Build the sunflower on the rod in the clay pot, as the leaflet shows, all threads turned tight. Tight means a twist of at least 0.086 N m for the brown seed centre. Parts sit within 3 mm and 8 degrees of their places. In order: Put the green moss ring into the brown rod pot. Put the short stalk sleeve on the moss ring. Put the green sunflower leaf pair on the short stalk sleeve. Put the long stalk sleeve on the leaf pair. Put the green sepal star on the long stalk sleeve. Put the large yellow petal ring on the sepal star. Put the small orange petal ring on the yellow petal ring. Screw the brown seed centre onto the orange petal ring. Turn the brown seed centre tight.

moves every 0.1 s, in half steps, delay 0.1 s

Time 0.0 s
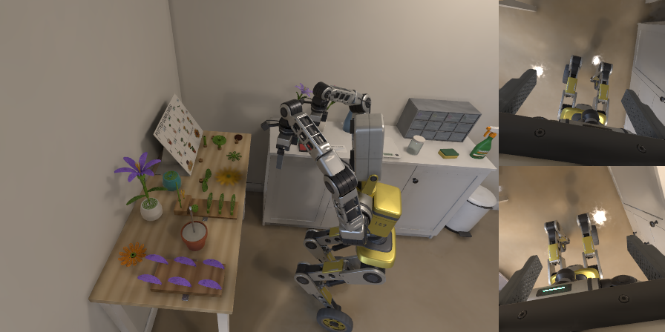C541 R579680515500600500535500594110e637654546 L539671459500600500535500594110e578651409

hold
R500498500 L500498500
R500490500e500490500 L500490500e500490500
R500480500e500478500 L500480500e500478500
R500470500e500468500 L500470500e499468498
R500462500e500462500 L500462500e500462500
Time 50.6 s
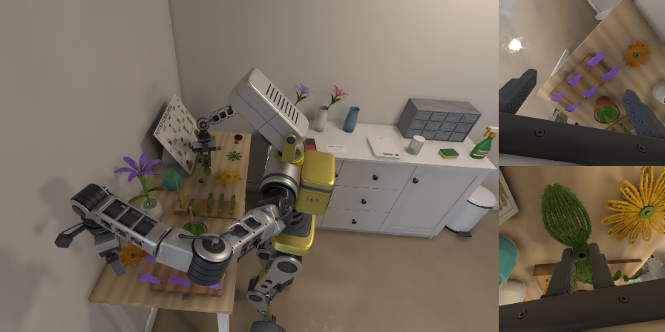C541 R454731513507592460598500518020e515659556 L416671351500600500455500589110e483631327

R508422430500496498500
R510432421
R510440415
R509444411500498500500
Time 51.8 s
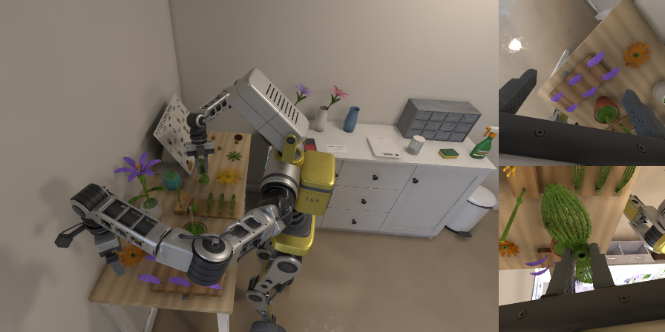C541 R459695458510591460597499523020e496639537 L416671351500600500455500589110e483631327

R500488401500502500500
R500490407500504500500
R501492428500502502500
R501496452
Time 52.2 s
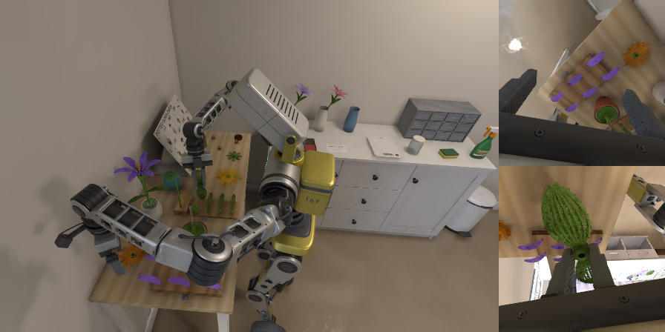C541 R459692436509591460598499522020e487634522 L416671351500600500455500589110e483631327

R498498476
R498498492500500500500
R500500500
hold
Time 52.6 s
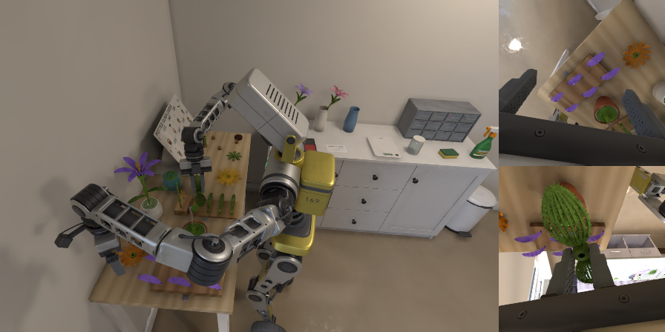C541 R459691430509592461598500522020e485634516 L416671351500600500455500589110e483631327

hold
hold
R492502483
R485502465
R479504449
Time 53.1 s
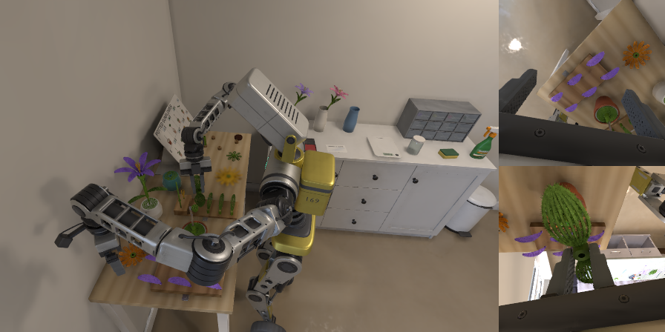C541 R458692429509591461598500522020e485634515 L416671352500600500455500589110e483631327

R476506444
R477508450
R482508459
R490512478
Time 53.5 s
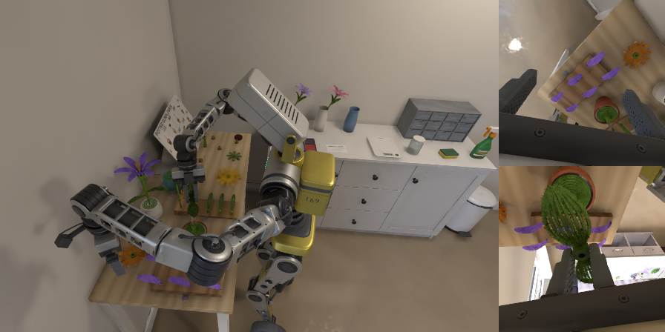C541 R454693418509592461598500522020e480636504 L416671351500600500455500589110e483631327

R498514492
R500518500
R500518500e500500500
R500512500
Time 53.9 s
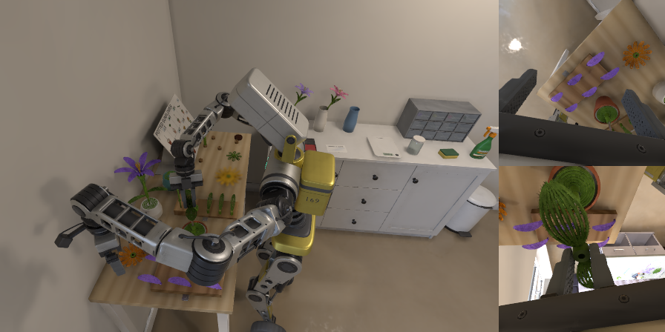C541 R452696415509592461598500522021e479638501 L416671351500600500455500589110e483631327

hold
hold
hold
R500520500
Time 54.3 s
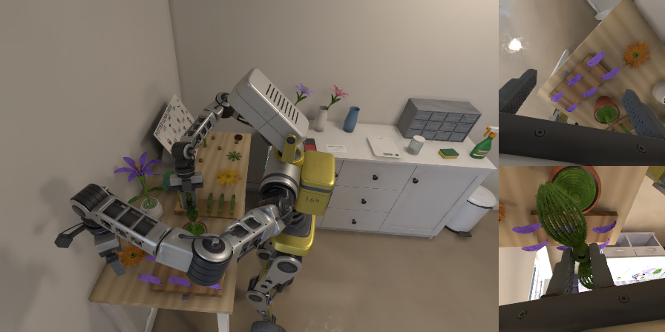C541 R452697415509592461598500522020e479637500 L416671351500600500455500589110e483631327

R500540498
R500560498
R500568500
R500572500
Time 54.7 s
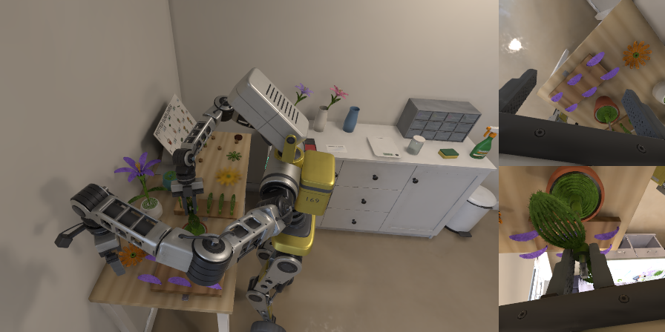C541 R452707414509592461598500522020e478641500 L416671351500600500455500589110e483631327

R500570500
R500556500
R500540500
R500522500
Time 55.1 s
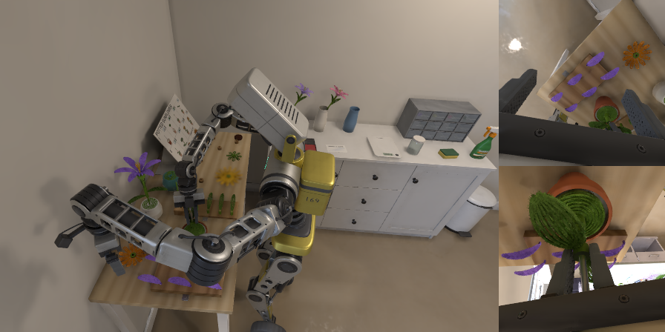C541 R452720414509591461598500522020e476649499 L416671351500600500455500589110e483631327

hold
hold
hold
R500498500500500500514
hold
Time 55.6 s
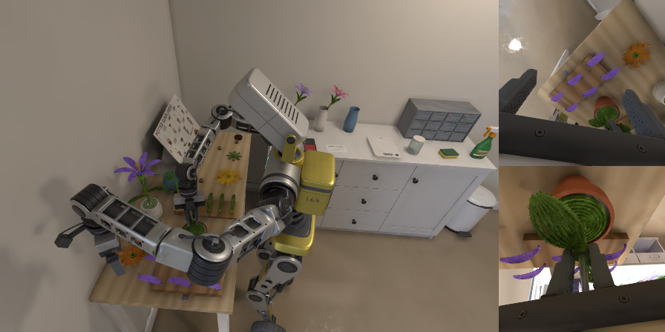C541 R452722414509592461598500522020e476650499 L416671351500600500455500589110e483631327

hold
hold
R499492504
R497476511
R496458517
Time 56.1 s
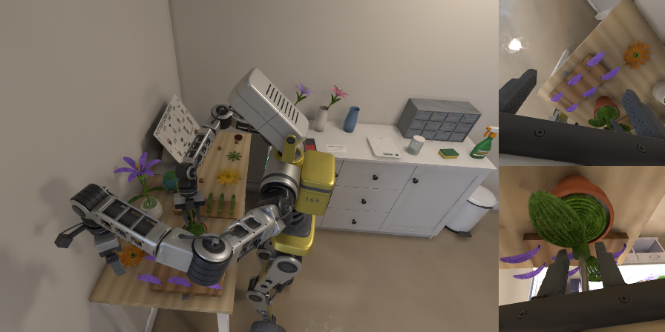C541 R452721415509592461598500522034e476650499 L416671351500600500455500589110e483631327

R496446524
R495452532500504500500
R496476542500506500500e513476536
R494494561500512500500
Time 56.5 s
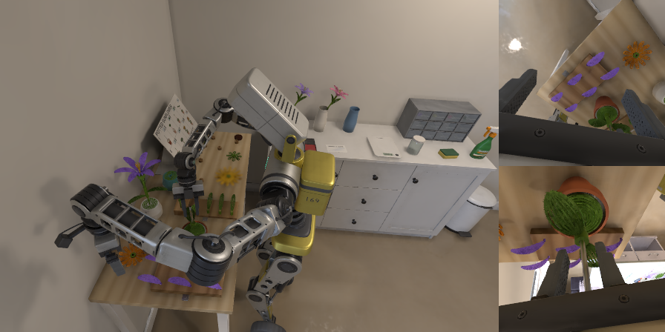C541 R451711420508592461598500521034e478645505 L416671351500600500455500589110e483631327

R490502587502518500500
R490504603502520500500
R490506610502522500500
R490506612502522500500
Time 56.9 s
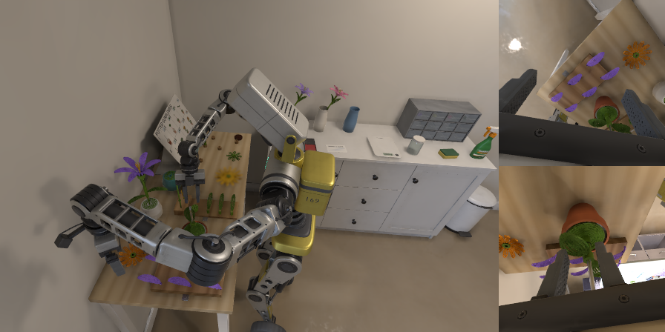C541 R450711437503592460600500509034e483642519 L416671351500600500455500589110e483631327

R490506612502522500500
R490506612500522500500e553498572
R490506610500522500500
R492504609502522500500
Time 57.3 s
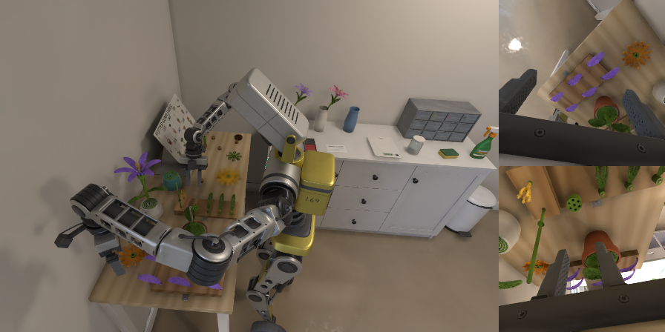C541 R448712461497592461600500492034e494642536 L416671351500600500455500589110e483631327

R492506611502524500500
R490506612502524500500
R490508610502522500500
R490508610500522500500e550508535
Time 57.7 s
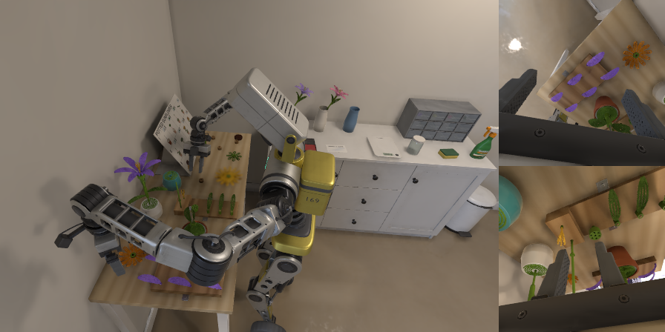C541 R446713485490592462597500475034e506644548 L416671351500600500455500589110e483631327

R490510610500524500500
R488508610500526500500
R490510612500526500500
R490512612500524500500
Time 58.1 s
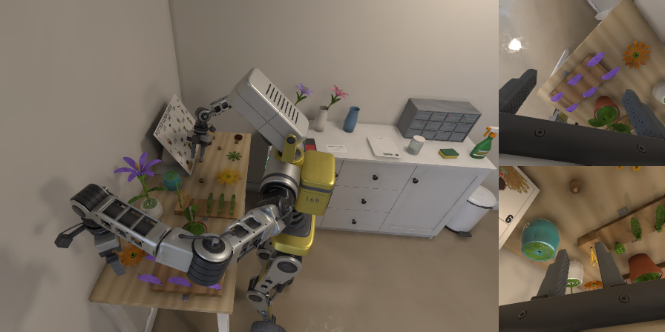C541 R444715508484592464591500458034e517646555 L416671351500600500455500589110e483631327

R492514611500526500500
R492514609500528500500
R492516611500528500500e518508508
R494520611500530500500
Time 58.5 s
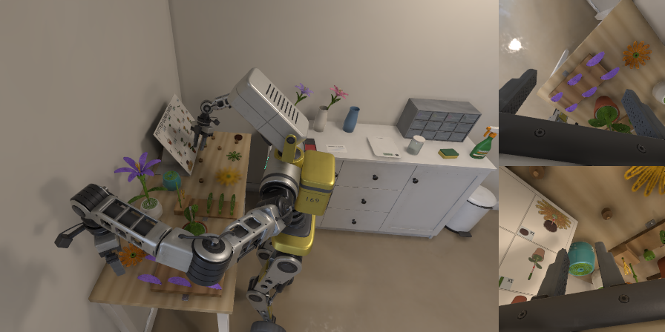C541 R442718532477592468581500441034e524650559 L416671351500600500455500589110e483631327

R494522611502532500500
R498526610502532500500
R498528610502532500500
R498528608501534498500
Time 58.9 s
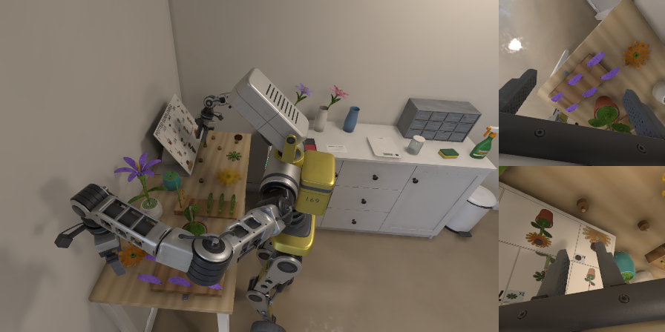C541 R441723556471592474566500425034e526653560 L416671351500600500455500589110e483631327

R499528603501534498500
R499524589502528500500
R499518564502520500500
R499510537502512500500
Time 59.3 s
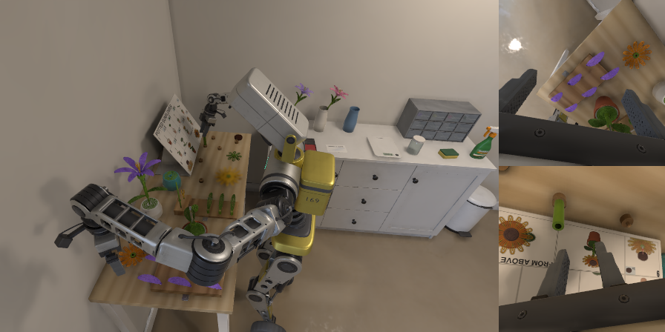C541 R441728578467593482546499411034e522658559 L416671351500600500455500589110e483631327

R500504516502506500500
hold
hold
hold
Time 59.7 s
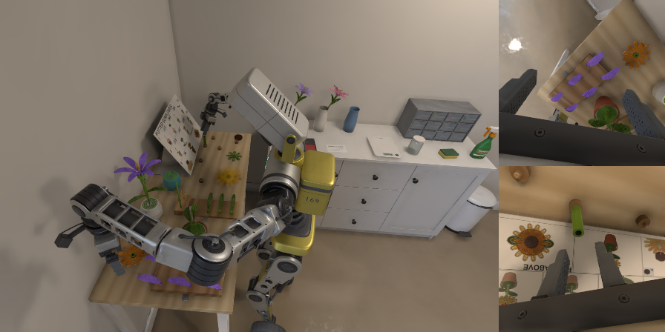C541 R441730583466593484541500409034e521659558 L416671351500600500455500589110e483631327

R500514500
R500528500
R500536500
R498536500
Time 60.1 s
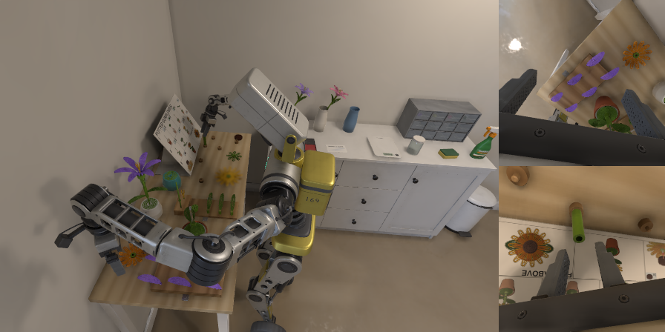C541 R441734583466593485541500409034e520661558 L416671351500600500455500589110e483631327

R498536500
R500534500
R502530500
R500524500
